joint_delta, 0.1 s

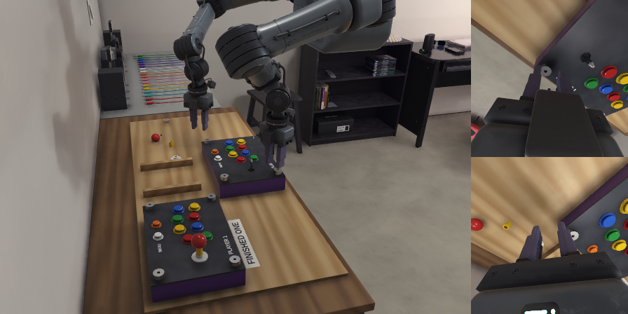R joints 69 48 -101 109 -69 -21 92, 380 -233 111, -1 0 -100, -83 56 1, 31. L joints 78 14 -126 128 -64 -33 -129, 202 92 108, 0 0 -100, 53 -85 0, 32. Torso joints 708. Base. Camera 597 1168 720, -22 -86 -46, -97 25 0

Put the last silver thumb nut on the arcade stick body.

R522560466452551536176505 L495522530498475511707505 B500500500
